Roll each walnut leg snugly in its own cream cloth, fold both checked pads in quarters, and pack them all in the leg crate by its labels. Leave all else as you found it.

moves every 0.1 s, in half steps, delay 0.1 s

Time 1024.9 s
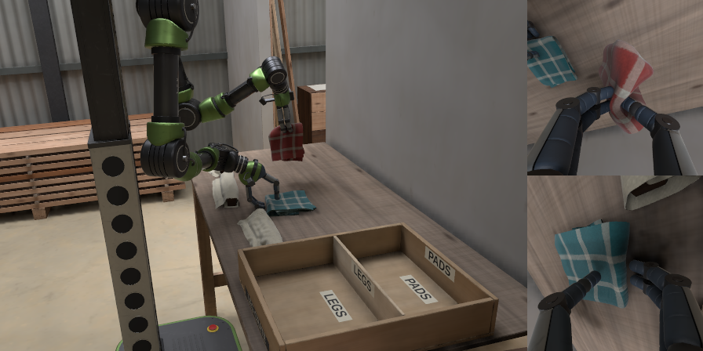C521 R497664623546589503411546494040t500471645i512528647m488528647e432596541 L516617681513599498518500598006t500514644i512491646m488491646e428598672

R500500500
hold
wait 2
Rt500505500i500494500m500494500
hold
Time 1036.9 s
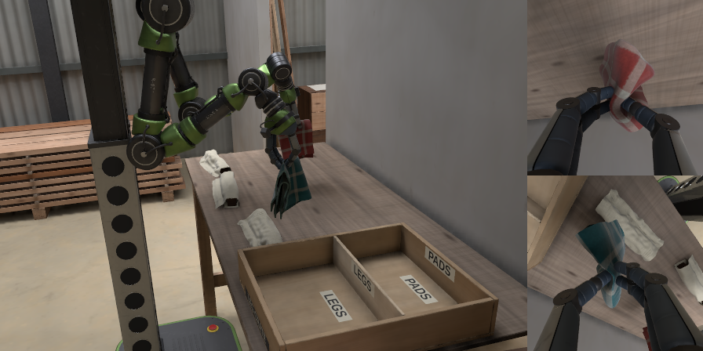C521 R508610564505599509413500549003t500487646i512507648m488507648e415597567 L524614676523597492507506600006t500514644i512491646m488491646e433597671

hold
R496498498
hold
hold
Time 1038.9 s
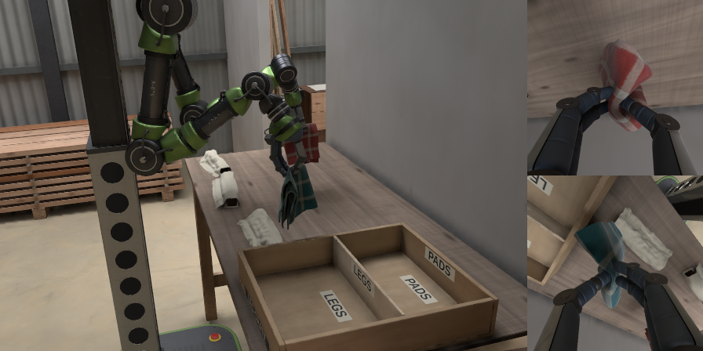C521 R512610547505599509413500550003t500487646i512507648m488507648e418596550 L528614660524597492507507600006t500514644i512491646m488491646e437597654

B499445499
B499441499
B499439500
B499436500
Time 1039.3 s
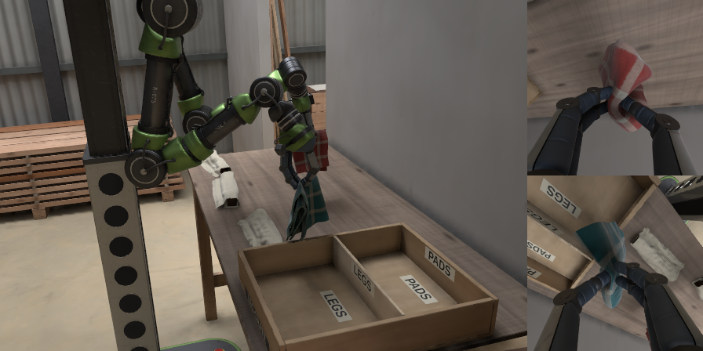C521 R518610523505599509413500550003t500487646i512507648m488507648e424596527 L535614637524597492507507600006t500514644i512491646m488491646e443597631

B499435500
B499434499
B498435499
B499436500
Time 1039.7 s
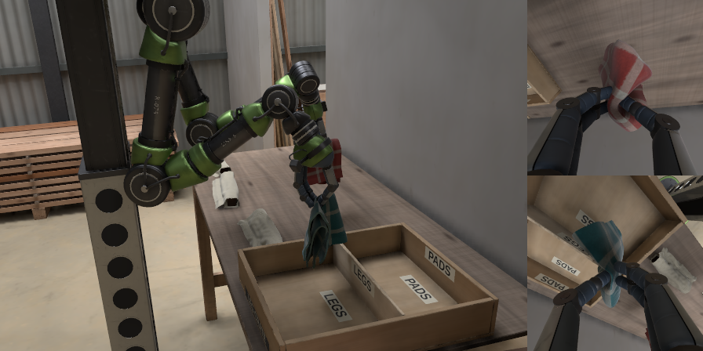C521 R525610495505599509413500550003t500487646i512507648m488507648e432596499 L542614608524597492507507600006t500514644i512491646m488491646e451597603

B499438500
B499441500
B499444500
B499448500
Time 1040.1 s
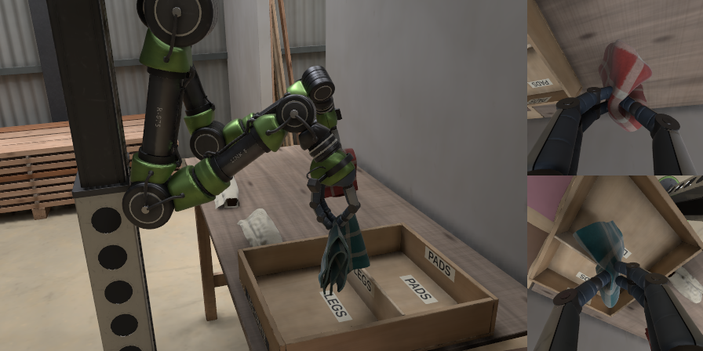C521 R532611468505599509413500550003t500487646i512507648m488507648e438596472 L549614581524597492507506600006t500514644i512491646m488491646e457597576

B499453499
B499459499
B500466500
B500472500
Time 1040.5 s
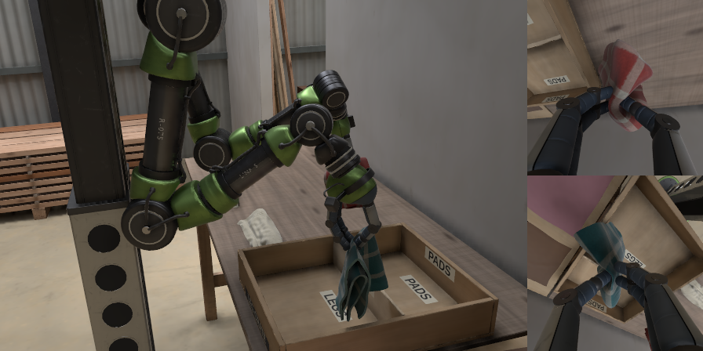C521 R537611447505599509414500550003t500487646i512507648m488507648e443596452 L554613560524597492507506600006t500514644i512491646m488491646e463597556

R498498506 B500478500
B499485500
B500493500
hold
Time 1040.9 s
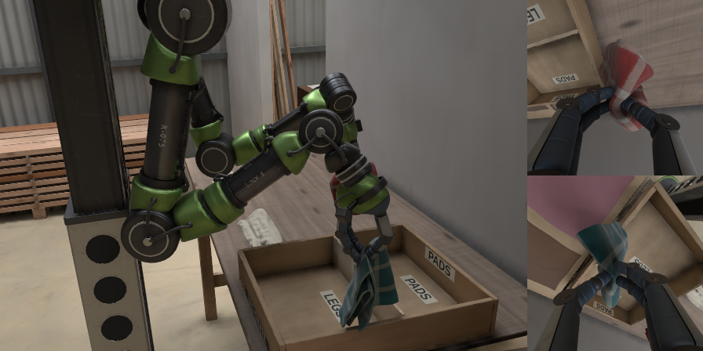C521 R540611437505599509413500550003t500487646i512507648m488507648e446596442 L557614551524597492507506600006t500514644i512491646m488491646e465597546

hold
hold
hold
hold
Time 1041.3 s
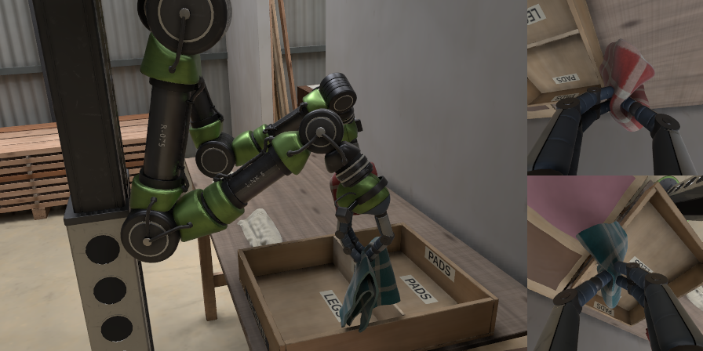C521 R540610438505599509413500550003t500487646i512507648m488507648e446597442 L556614551524597492507507600006t500514644i512491646m488491646e465597546

hold
hold
hold
hold
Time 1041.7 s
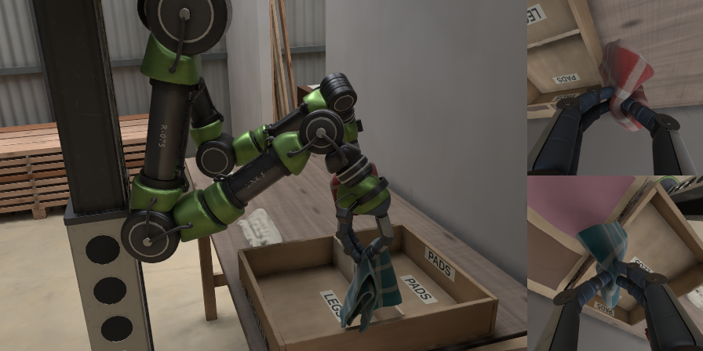C521 R540611437505599509414500550003t500487646i512507648m488507648e446597442 L557613551524597492507507600006t500514644i512491646m488491646e465597546

hold
hold
hold
hold
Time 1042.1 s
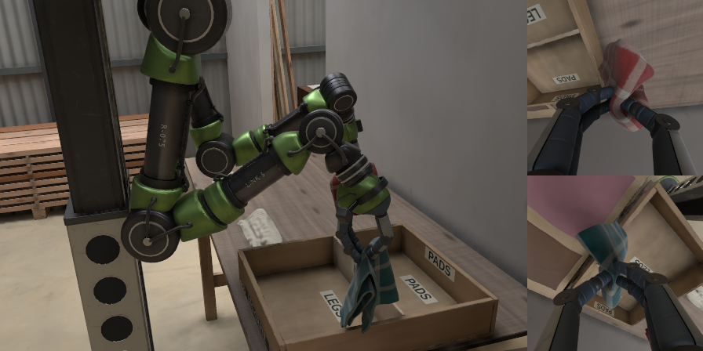C521 R540610437505599509414500550003t500487646i512507648m488507648e446597442 L557614551524597492507507600006t500514644i512491646m488491646e465597546

hold
hold
hold
hold
